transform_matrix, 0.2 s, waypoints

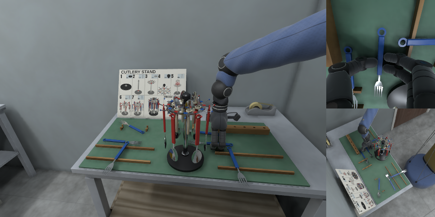R 709 -440 11, 0 0 -100, -100 1 0, 13, tips 0 -19 159, 15 17 160, -15 17 160. Base. Camera 76 -320 504, 88 16 -44, 15 -99 -5
matrix: -0.007 -1.000 -0.004 0.709 -1.000 0.007 -0.002 -0.440 0.002 0.004 -1.000 0.011; gripper: 0.013; thumb: 0.000 -0.019 0.159; index: 0.015 0.017 0.160; middle: -0.015 0.017 0.160
base: 0.000 0.000 0.000

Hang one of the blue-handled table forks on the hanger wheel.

matrix: 0.001 -1.000 -0.003 0.709 -1.000 -0.001 -0.001 -0.441 0.001 0.003 -1.000 0.010; gripper: 0.003; thumb: 0.000 -0.014 0.159; index: 0.015 0.012 0.160; middle: -0.015 0.012 0.160
